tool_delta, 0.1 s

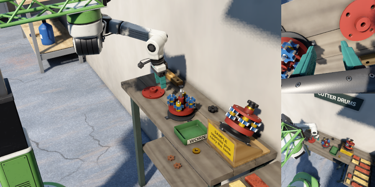R 49 873 1528, 10 99 3, -34 0 94, 55. Base. Camera 990, -3 52 85, 100 7 0

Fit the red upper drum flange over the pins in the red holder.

R507554514500506504500 B500500500
